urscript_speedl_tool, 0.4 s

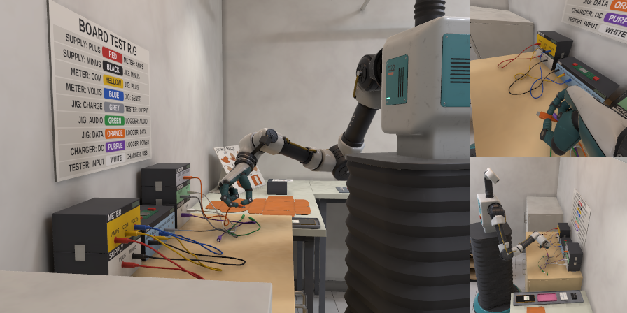R 11 235 1095, 21 90 -39, -88 0 -48, 2, tips 18 34 106, 18 57 108, 6 44 63, -10 43 56, -22 42 51. Base. Camera 1198, 0 8 100, 100 1 0

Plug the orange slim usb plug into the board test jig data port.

speedl(in_tool([-0.040, 0.060, -0.037, -0.45, 0.01, 0.92]), a=5)
rq_move(255)
set_thumb([0.001, 0.008, -0.003])
set_index([0.001, -0.008, -0.003])
set_middle([0.000, 0.002, -0.003])
set_ring([0.000, 0.000, 0.000])
set_little([0.000, 0.000, 0.000])
set_base([0.000, 0.000, 0.000])
